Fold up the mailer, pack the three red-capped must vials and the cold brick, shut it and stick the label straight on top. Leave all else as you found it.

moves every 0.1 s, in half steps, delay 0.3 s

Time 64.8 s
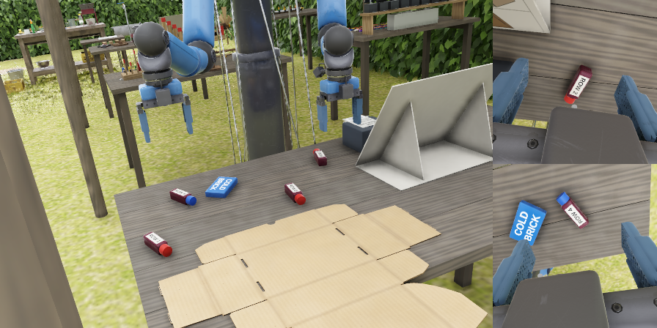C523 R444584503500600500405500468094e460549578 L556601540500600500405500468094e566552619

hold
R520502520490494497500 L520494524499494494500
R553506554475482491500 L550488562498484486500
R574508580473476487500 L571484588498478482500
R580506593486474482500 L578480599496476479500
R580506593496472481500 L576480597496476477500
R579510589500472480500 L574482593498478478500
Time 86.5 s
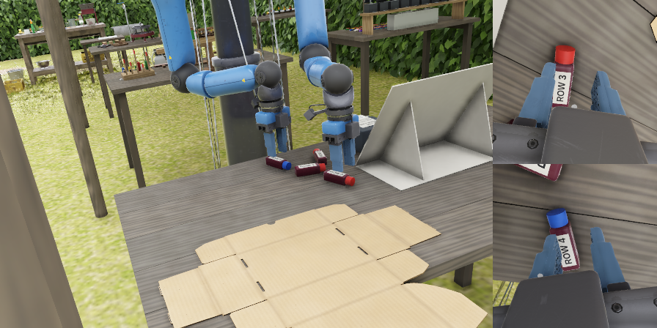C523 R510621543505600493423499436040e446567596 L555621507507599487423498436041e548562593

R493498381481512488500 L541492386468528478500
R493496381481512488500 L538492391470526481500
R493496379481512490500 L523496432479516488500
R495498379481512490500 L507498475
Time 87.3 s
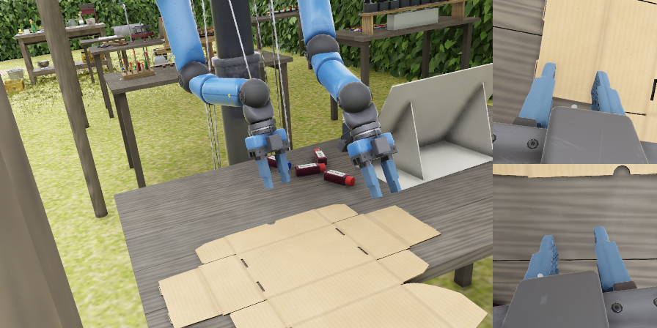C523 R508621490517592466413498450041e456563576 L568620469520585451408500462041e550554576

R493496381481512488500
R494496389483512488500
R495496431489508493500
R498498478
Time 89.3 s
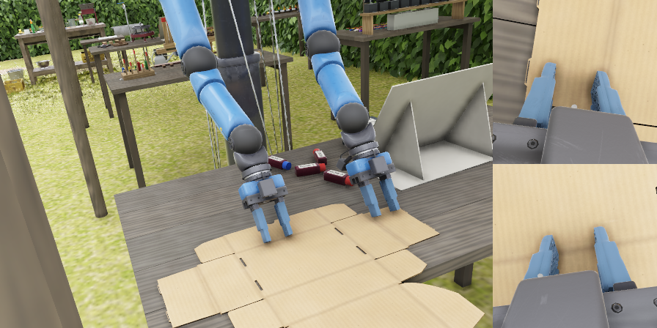C523 R504631454522579443407500464041e461554556 L567632471520583449407500464040e550554576

R444522568506510503500 L452522549506510501500
R444522568506512503500 L451522547506512501500
R442522572506514503500 L448522549506512501500
R439522578506514503500 L446522551508512501500
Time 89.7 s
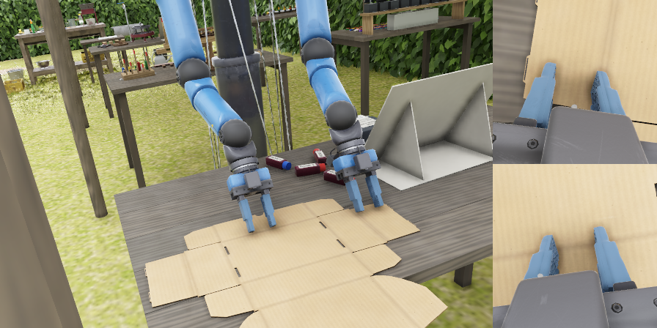C523 R494631467518579441404500471041e452563574 L558632479516583447404500471040e547560586

R435522581508514503500 L444522554508514501500
R433522581508514503500 L440522556508514501500
R433522581506514503500 L440522554508514501500
R435522579506514503500 L440522552506514501500
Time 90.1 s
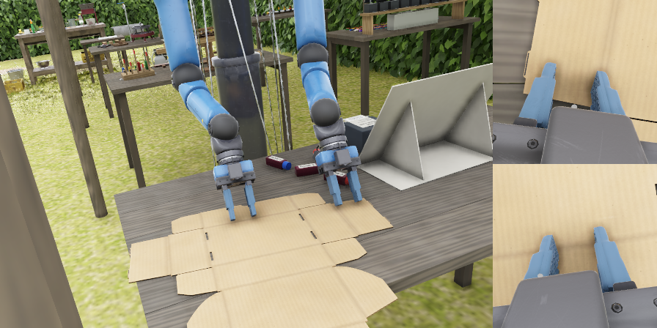C523 R483631482512579440402500480041e445567591 L547632487511583446402500480040e545564598

R435522579506514503500 L440522550506514501500
R435522578506514503500 L440522550508514501500
R438522576506512503500 L442522550508512501500
R440522574508512501500 L444522548506512501500
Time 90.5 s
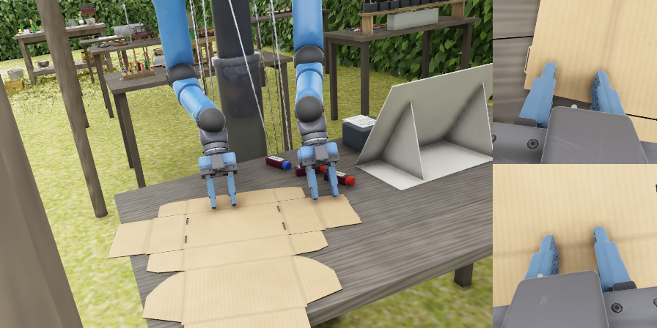C523 R470631499506579439401500490040e438567609 L534632497506583445400500490040e544566607

R442522570508512501500 L447522545506512499500
R447522565508512503500 L451522541506510499500
R451522559506512503500 L456522539506508501500
R454522553506510501500 L460522536506508501500
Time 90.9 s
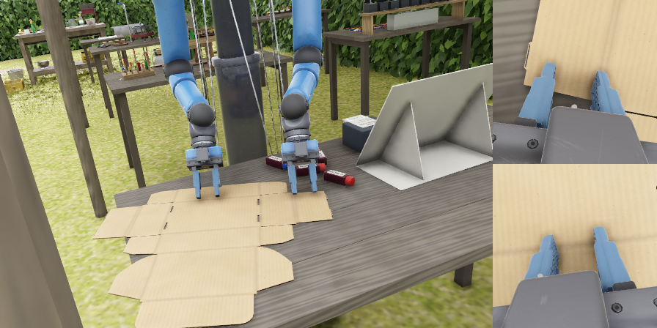C523 R458631514502579439400501499040e434564624 L522632506500583445400500500040e544567614

R458522552508510501500 L462522534506510499500
R463524548508508501500 L465522530506508499500
R472522535 L477522524
hold
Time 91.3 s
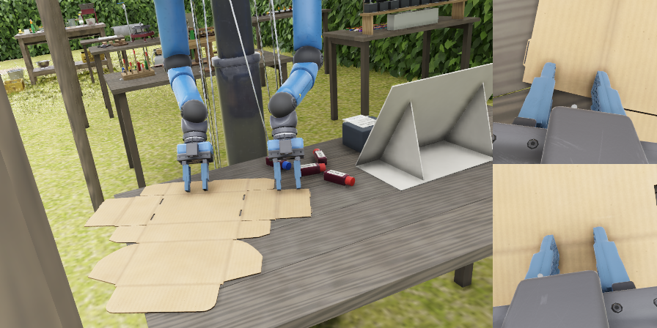C523 R450631523497579438400500505039e433560634 L514632512497583445400500506040e544567618

L495522510
hold
hold
R491498513508504501500 L497498508
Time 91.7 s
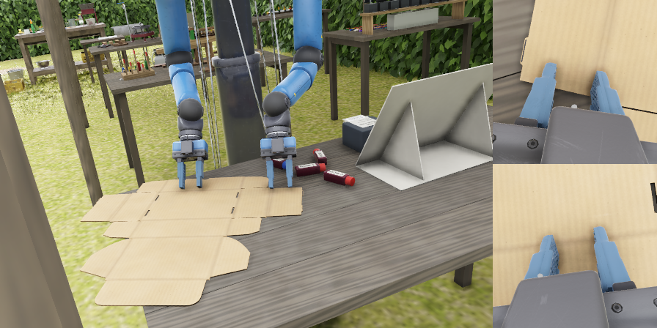C523 R447631528496578438400500507040e434559637 L510632515496583445400500508039e544567618

R491472513 L497470508
R496436502 L496434502
R500418500 L498420502
R502446502 L502448502
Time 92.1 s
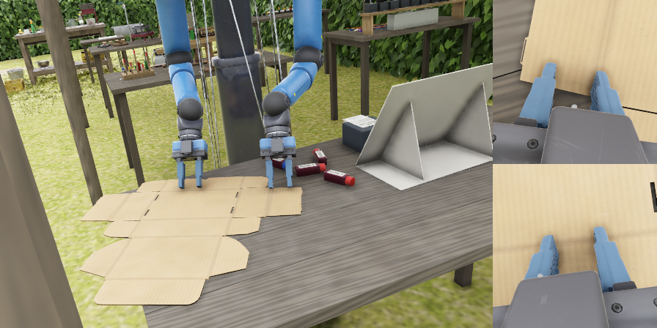C523 R446631529495580441400500509041e433558639 L510631516496585447400501508041e544568619

R502482502
L502500498
hold
hold
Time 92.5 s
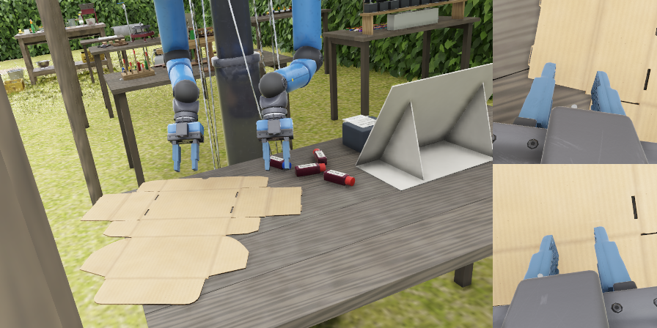C523 R446618529494581441400500509041e432557641 L509618516496585447400500509041e545568620

hold
R500500500 B500498496
B501492484
B502484467
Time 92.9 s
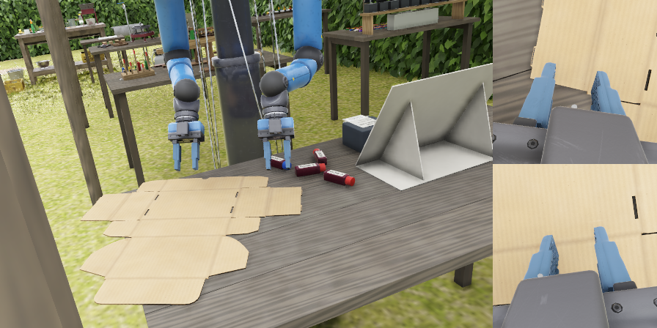C523 R446618529494581441400500509041e433557641 L510618516496585447400500509041e545567620

B503476451
B503470441
B503468436
L496500502 B503469436
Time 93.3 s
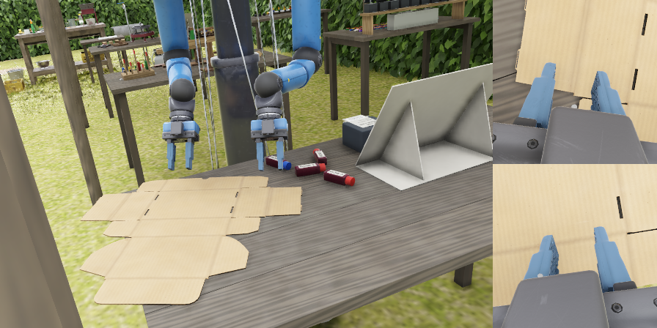C523 R435618531490581442401499516041e428557644 L499618513492585447401500515041e538567613

B503472441
B502477452
B502484466
B501493483
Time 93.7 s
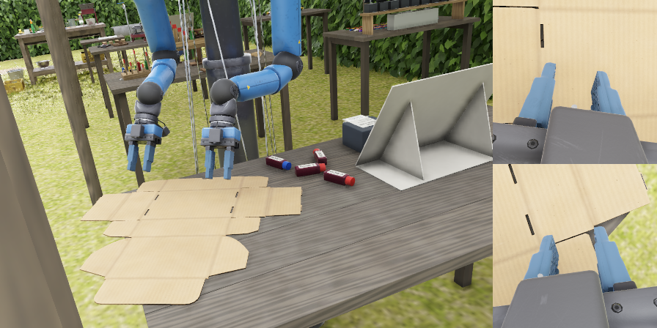C523 R402618539480581445406500535041e418557651 L461618510483585450406501534041e520567600

hold
hold
hold
hold
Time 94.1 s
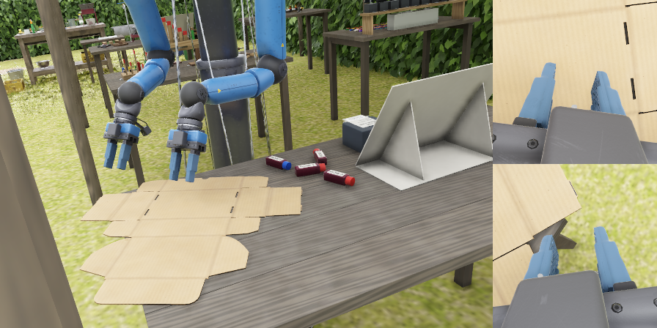C523 R389618545475581447409500542041e416557655 L445618511479585452409501542041e514567597

hold
R527514493521488490540 L542508521516492498540 B500500500
R562524489544476483540 L590516540531484495540
R580526486553472480540 L612520544537482494540
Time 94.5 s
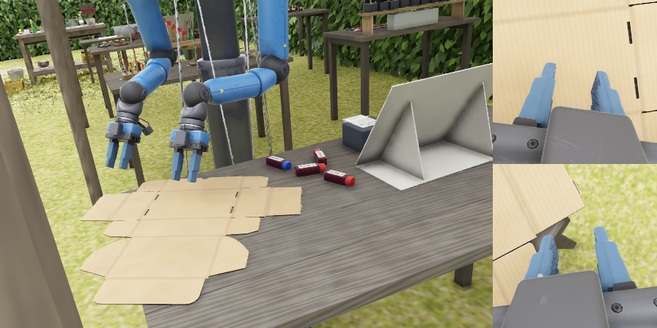C523 R391618545475581447409500542041e416557655 L446618511478585452409500542041e514567597

R582524487553470478540 L612520544537482494540
R580524486555470478540 L609520548537480494540
R569520491551472479540 L606518548537480494538
R543510497532482485528 L606516548537482494500
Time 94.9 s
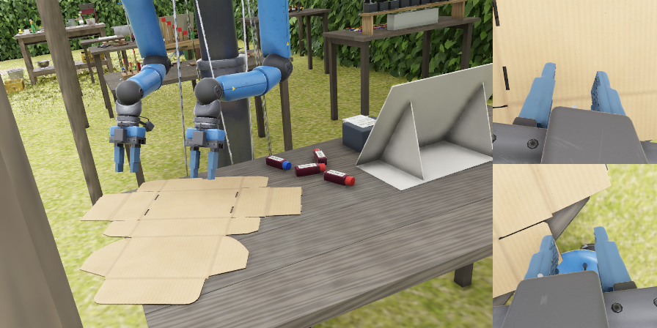C523 R403623543492595470404501527044e411564637 L465621519485594469405495531049e519567603

L600514545535482494500
L563508531523488494500
hold
hold
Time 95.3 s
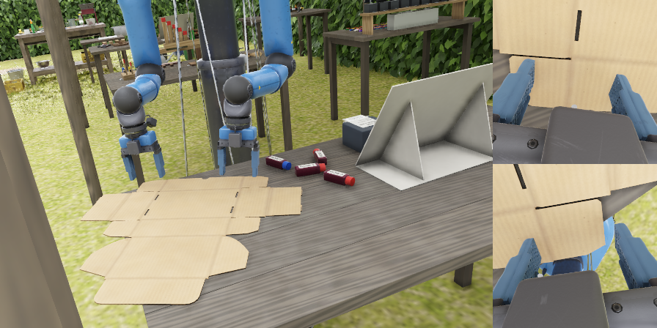C523 R415626541507600499401507512087e410567622 L488625529491599494402492516094e520567608

R500500498
hold
hold
hold
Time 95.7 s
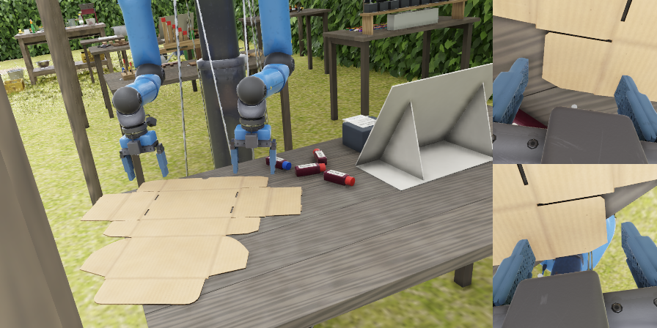C523 R415626541507600499401507512094e410567622 L493626532493600501401493512094e520567608

hold
R504516500500500502500 L498516502500500498500
R506532501502500504500 L496532504
R508536501502500504500 L494538503500500496500
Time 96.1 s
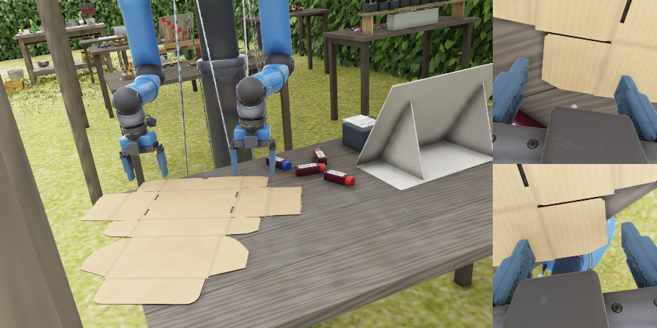C523 R415626541507600499401507512094e410567622 L493626531493600501401493512094e520567608

R510532501500500504500 L492536503
R512520501 L490522503498500498500
R514506500 L488506503
R514504500 L488504503
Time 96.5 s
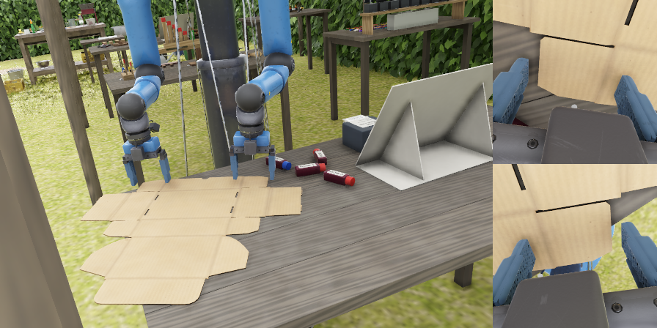C523 R417633541504600500401504512094e410567621 L492633532496600501401496512094e520567607

R510502499 L490502501
R510498499500500496500 L490498501502500504500
R510492499501500492500 L490492501503500508500
R510476497497500475500 L490476501503500525500
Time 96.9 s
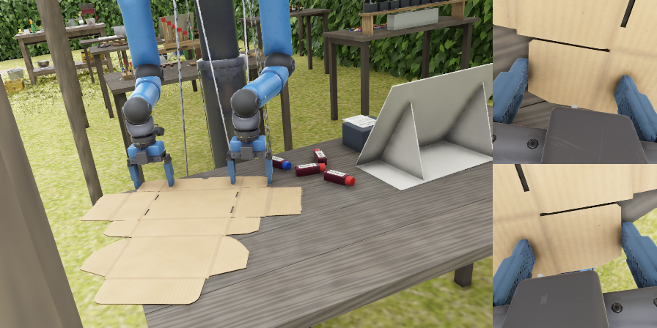C523 R418634541503600499401503512094e409567621 L490634532497600500401497512094e520567607

R512464499495500457500 L488462501504500541500
R512456499493500449500 L488456503507500551500
R516454498494500447500 L484454502506500553500
R521456496495500453500 L480456502505500547500
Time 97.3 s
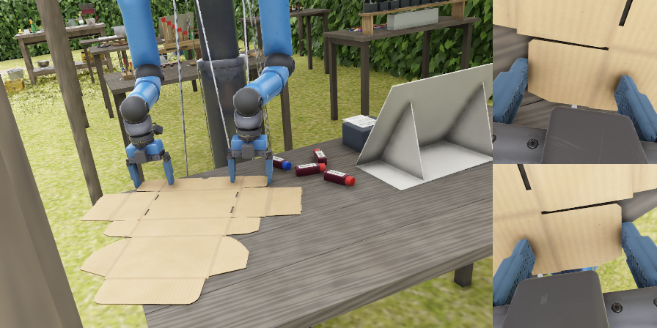C523 R418631541513599498402513512094e410567622 L490631532487599502402487512094e519567609

R526460497496498463500 L474460503504500537500
R537466496497498474500 L463466504503500526500
R545470495 L455470505
R553478494499500490500 L447478506503502508500
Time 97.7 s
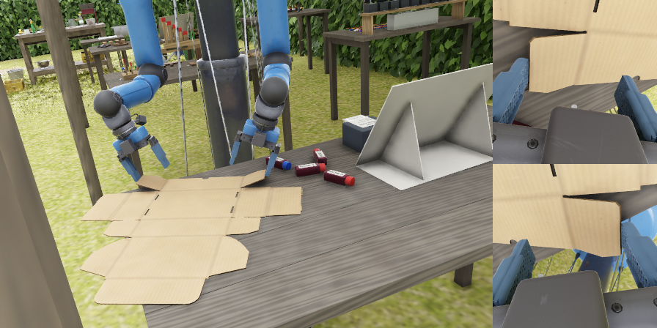C523 R419621541542590495410543511094e412567622 L489621532458590505410457511094e518567609

R559486492500498496500 L441488508502502504500
R561498493500498498500 L439498507500500502500
R559508492500498498481 L441508508502500502481
R551518493502498500500 L449518507502502500500
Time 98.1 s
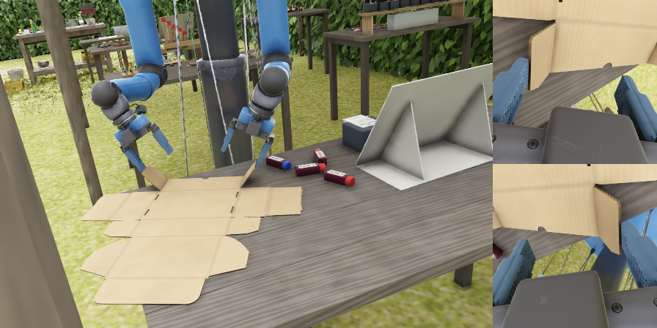C523 R426612540546589494412546511094e411567622 L482613533455589505412454510094e518567609

R539528494502500500462 L461526504502502500462
R526534497500500496500 L474534501
R514532498499500492464 L486534500501500508460
R508526497498500486500 L492528501500500514474
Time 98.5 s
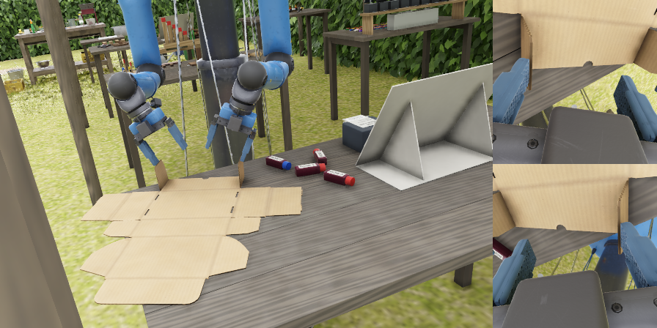C523 R437611539540591495409541511086e410567620 L472611535459591505409459511091e519567606

R506524501498500484500 L494526503500500516500
R508530503498500484500 L494530503502500518500
R508536501498500484500 L492534503502500518500
R508536499498500486500 L490536499500498514500
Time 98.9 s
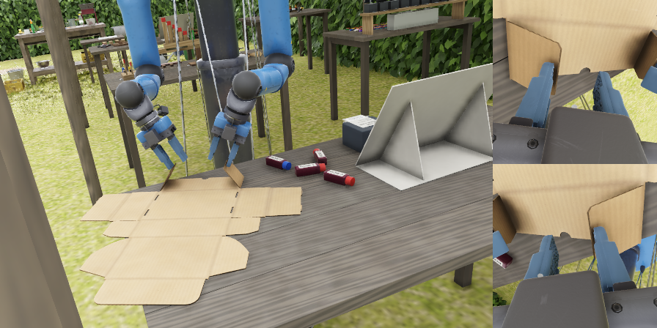C523 R439618538546589495412546511040e410567621 L469618535454589506412454511040e520567608

R510532497499500490500 L488532499501500510500
R510526497 L490526499
R506514499500500500500 L494514501500500500500
R496468502501500512500 L504468500497500488500
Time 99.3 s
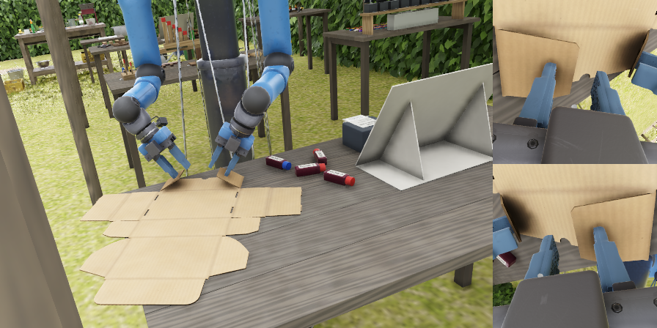C523 R441625538556583493418556510040e410567621 L467625535444583507418444510040e519567608

R486420500501500524500 L514420498497500475500
R467408492503500532500 L532408485495500467500
R448426478504500535500 L546424467496500465500
R442466445505500529500 L543466434497500470500
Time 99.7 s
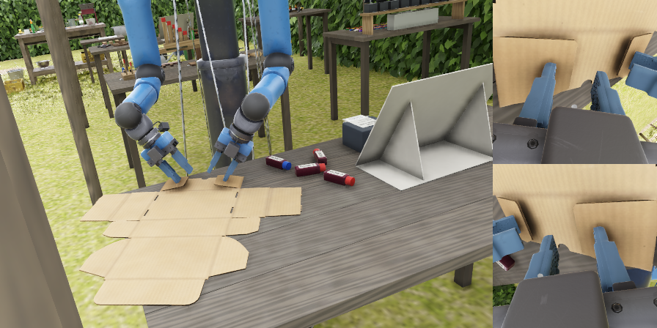C523 R442622538551586494415552510040e410567622 L467622535448585506415448511040e520567608

R443504415504500523540 L535506403499500476540
R446526400504500519540 L528526390500500482540
R452532400502500516540 L524532390500500486540
R454532403502500514540 L522532394498500486540
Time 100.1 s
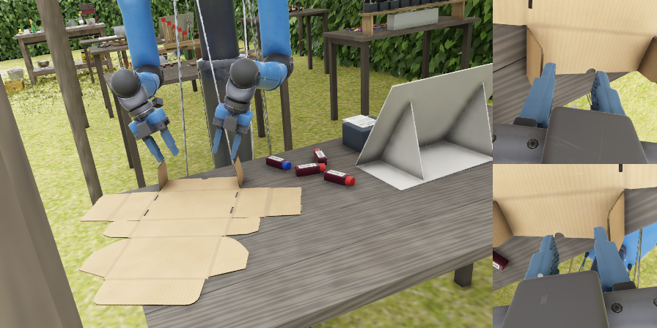C523 R431610530531595496406531511040e410567609 L475610525469595503406469512040e516567595

R454532405500500514540 L521532398496500485540
R454532405500500514540 L523532398498500486530
R454534405500500514500 L521532396498500486500
R454532405500500514500 L521532396496500485500
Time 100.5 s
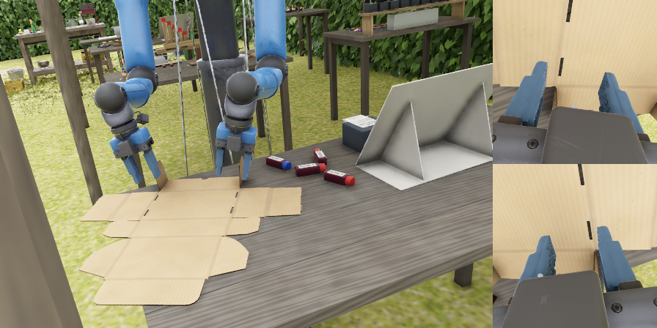C523 R420617508520598499403520512061e410564586 L480617501480598503403480512071e511564574

R457530411500500514500 L521532402497498488500
R474518443 L513518437497500492500
R492506481498500504500 L504504478
hold
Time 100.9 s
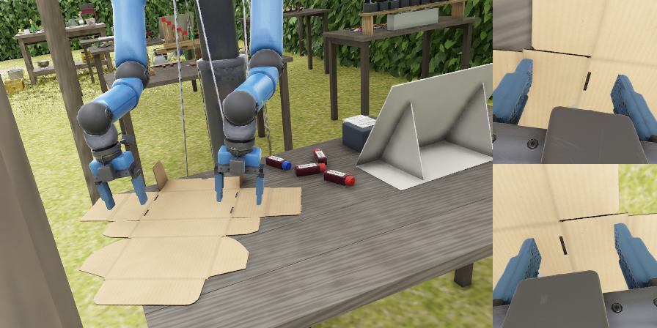C523 R410625488510600500401510512093e408553564 L485625479491600502401490512094e507554552

R502496504
hold
hold
hold
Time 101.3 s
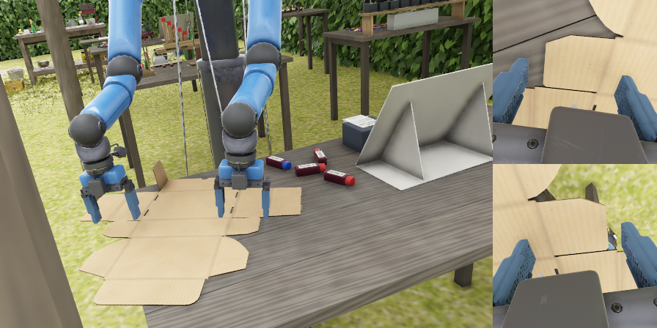C523 R408626483507600499401507512094e408552561 L486626473493600501401493512094e507552550

hold
hold
L500498502
hold
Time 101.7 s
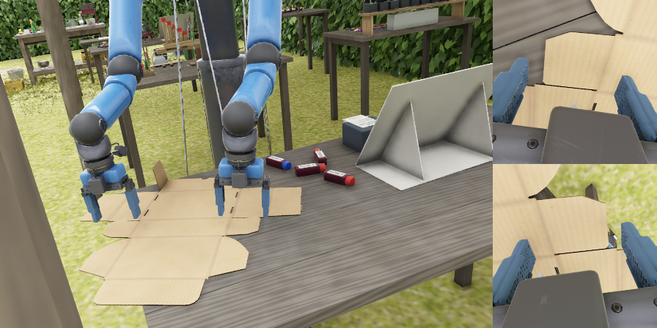C523 R408626482507600499401507512094e408552561 L486626473493600501401493512094e507552550

R500498502
R500500502 L500498500
R500500502
hold
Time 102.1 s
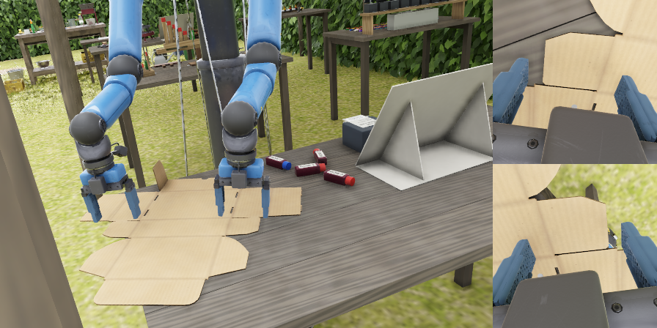C523 R408626483507600499401507512094e408552562 L486626474493600501401493512094e507552550

L500500502
hold
R502506500 L498506502
R504522496500500502500 L494522499500498498500
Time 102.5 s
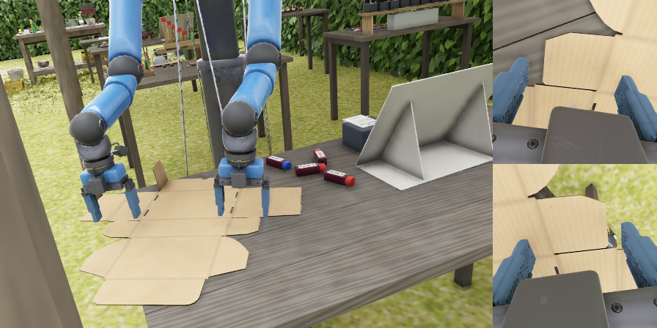C523 R408626483507600499401507512094e408552562 L486626473493600501401493512094e507552550

R507532495502500504500 L492532497500498496500
R509536495502500504500 L492536499501500494500
R511528495500500504500 L490530499
R512514497 L488514501498500498500
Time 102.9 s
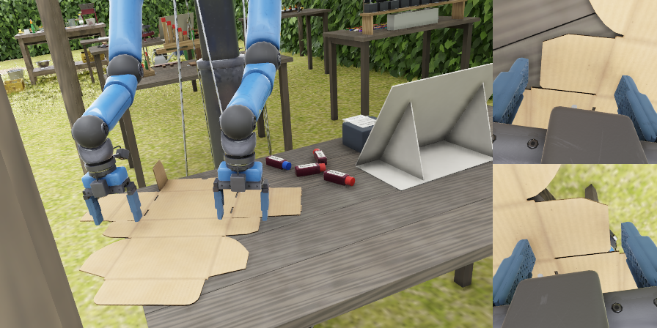C523 R409630483505600500401505512094e408550560 L485630473494600501401494512094e505551548

R512502497 L486502502
R510502499 L488502503
R510500499 L488500501502500502500
R510496499500498496500 L488496501502500504500
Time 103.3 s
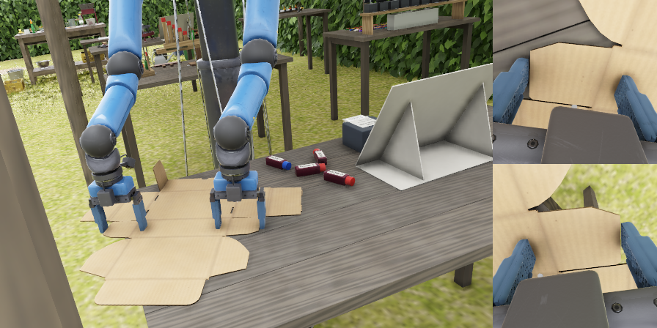C523 R411634482503600499401504512094e410549557 L483634473498600500401498512094e503549546

R512486499500498486500 L488486501502500514500
R512470499497500468500 L488470501503500532500
R514460502495500455500 L488458503505500547500
R516456502493500449500 L485454504506500553500
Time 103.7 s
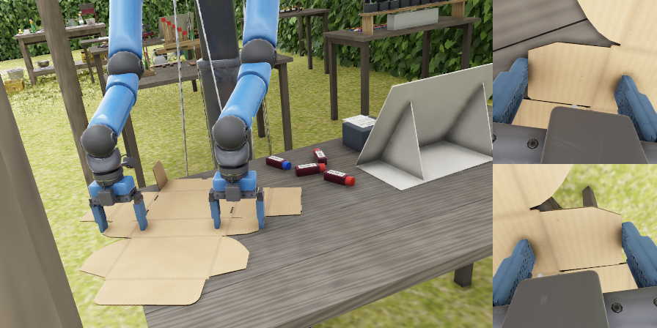C523 R411633482506600500401506511094e409549558 L483633473495600501401495511094e504549547

R518454500493500449500 L481454504507500551500
R524456499495500457500 L477458506505500543500
R530462497497498468500 L469464505503500530500
R528464497500500482500 L470466503502500518500
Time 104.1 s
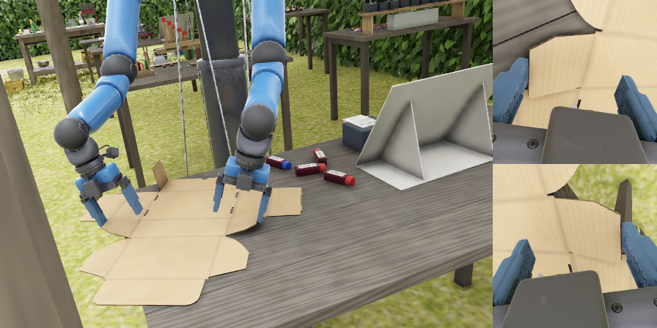C523 R411623482537593495408537511094e402551561 L483623473463593504408463510094e512551548

R531466495 L467464505
R540472498500500502500 L461470508500500498500
R547478497499500506500 L455478507499500492500
R549486495501500508500 L453486507499500492500
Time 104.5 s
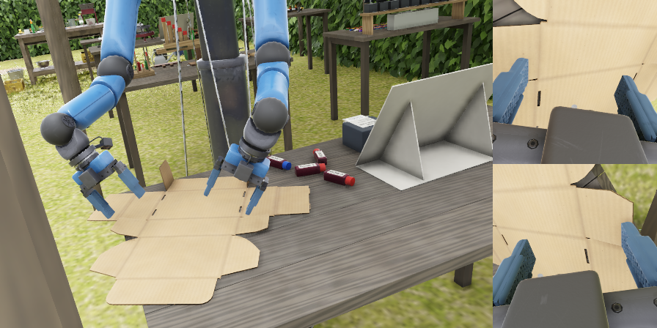C523 R418616481550586494414551511094e402552562 L476616474450586506414449510094e513552549

R545496495501500508481 L457496505499500492481
R535504496501500508500 L466506502499500492500
R525512497501500506461 L474510501499500494461
R514514498500500502500 L484514502500500498500
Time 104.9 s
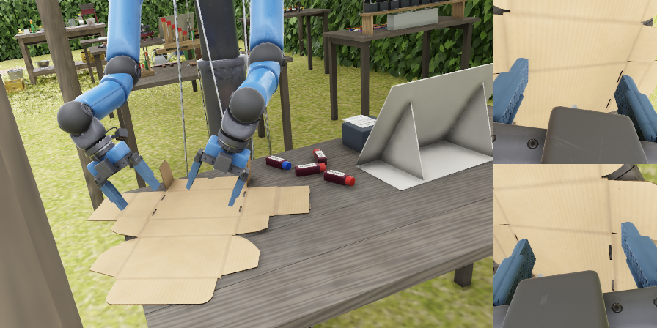C523 R428613480545589495412545511094e407552562 L466613476455589505411455510094e508552551

R508518501498500496460 L492518503501500506460
R506522501499500490466 L494522501501500510467
R506528499498500486500 L496528502500500514500
R506534499498500484500 L494534499502500516500
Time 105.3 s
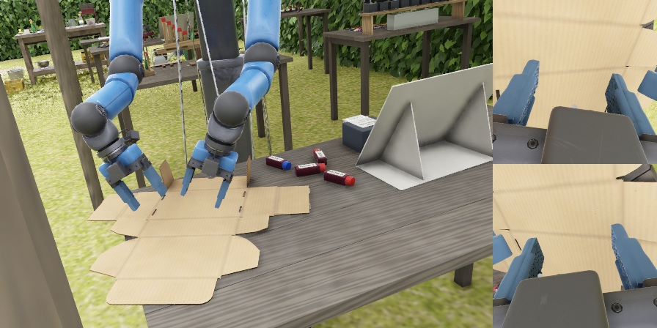C523 R432616479544590495411544511060e409552561 L462616476456590505411456510059e506552550

R508536501498500484500 L492538501502500516500
R510532499497500488500 L490532501501500512500
R510528499499500492500 L490528501499500508500
R508524499 L492524501500500504500
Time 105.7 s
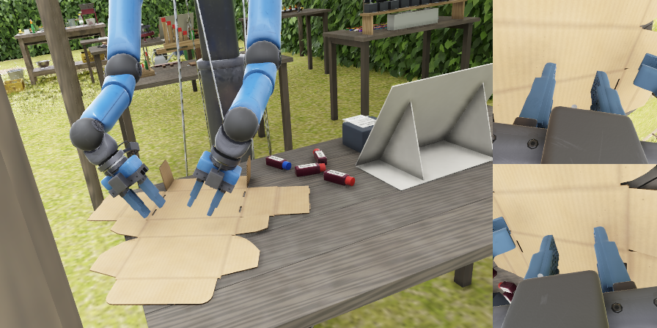C523 R434623479554584494417554510040e407550559 L460623476446584507416446509040e507550547

R504502498500500502500 L498502502500500498500
R498466502501500512500 L504462500499500488500
R492438503502500518500 L510432501498500480500
R479426508503500525500 L528422503497500474500
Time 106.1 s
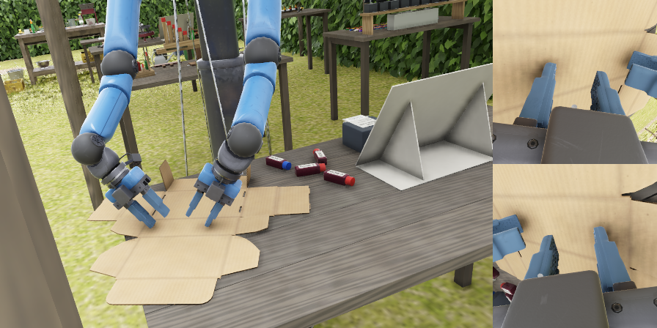C523 R435627479557582494418557510040e407548556 L459627476444582507418443509040e506548544

R457422509503500528500 L555426508495500467500
R434440519503500528500 L580452519495500467500
R414474533503500525500 L595496534497500474500
R403504544504500521540 L602528547498500478540
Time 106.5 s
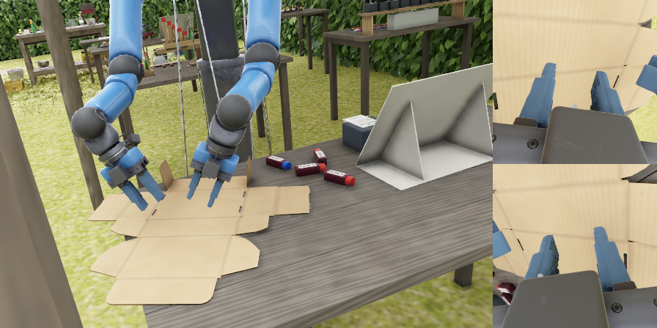C523 R430612480541591495410541511040e409552562 L465612477461592504409460511040e506553552

R401518546504500517540 L603540553500500480540
R402524550502498514540 L603542553500500482540
R406526552502498514540 L601542553498500482540
R415530557502500516534 L601542553498500482540
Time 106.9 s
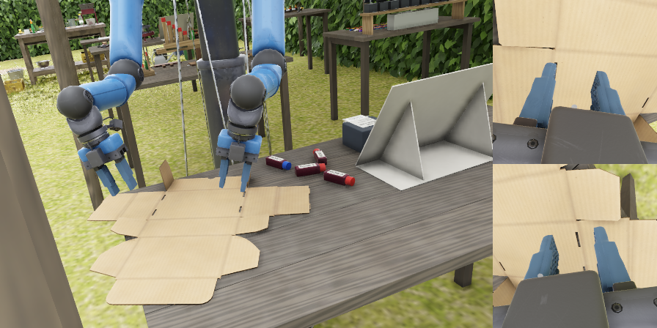C523 R410611488526596497404526512046e405556569 L487615486477597503403477511040e512560563

R426538566502500516500 L601542553498500482500
R447548577502500516500 L576532540500500486500
R471554585502500516500 L536514520
R489542567501500512500
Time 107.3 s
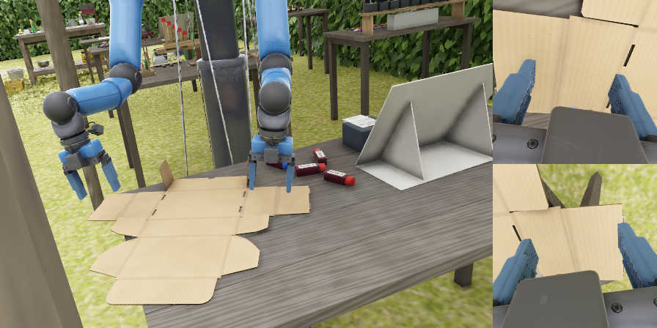C523 R392618501515599498402516511094e402561580 L509624497490600501401490511081e517565577

R497520532 L500500500
hold
hold
hold
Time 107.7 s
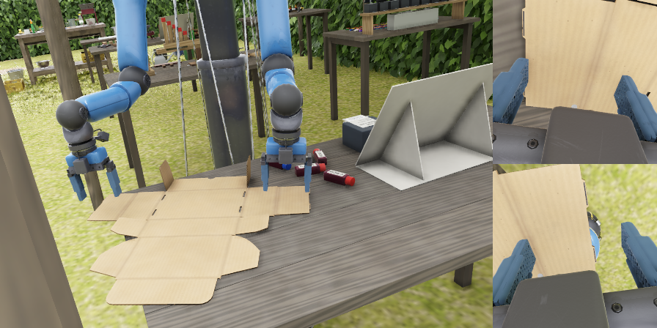C523 R388626514507600499401507511094e405565592 L513626500493600501401493511094e517565579

L500500500
hold
R500500500 L500500500
R500500498
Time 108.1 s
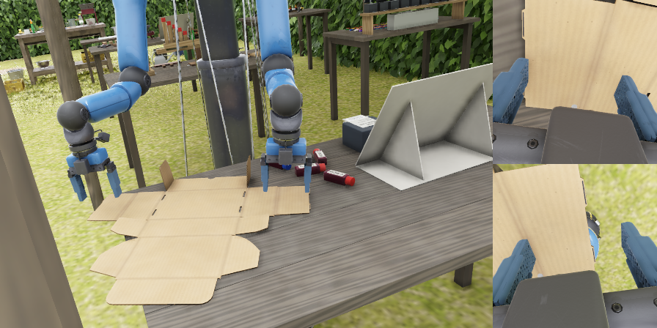C523 R388626514507600499401507511094e404565592 L513626500493600501401493511094e517565579

hold
hold
hold
R526500469 L473500467
